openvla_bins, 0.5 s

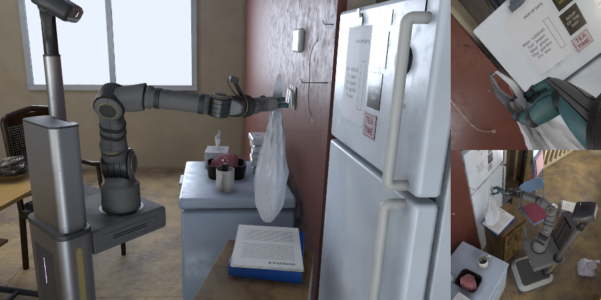R 164 -153 1261, 46 -15 87, 89 13 -45, 18, tips 13 22 105, 19 51 105, 4 54 104. Camera 1465, 1 -97 -25

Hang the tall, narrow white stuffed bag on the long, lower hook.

150 115 167 128 123 127 12 128 128 128 128 128 128 128 128 128
